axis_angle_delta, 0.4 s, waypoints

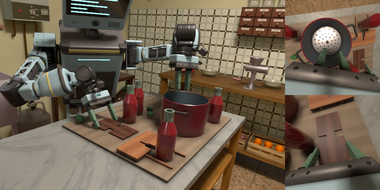R 574 -12 26, 51 31 -80, 52 -86 0, 86. L 652 273 182, 21 -6 -98, 16 -98 10, 35. Base. Camera 1361 -171 393, -89 35 -30, 35 94 6

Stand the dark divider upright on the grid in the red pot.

right position: -0.3 0.8 5.8; rotation: 0.76 0.17 -0.62 6.8; gripper: 7.6
left position: -0.7 -2.7 3.4; rotation: -0.95 -0.28 -0.16 10.0
base: 0.0 0.0 0.0
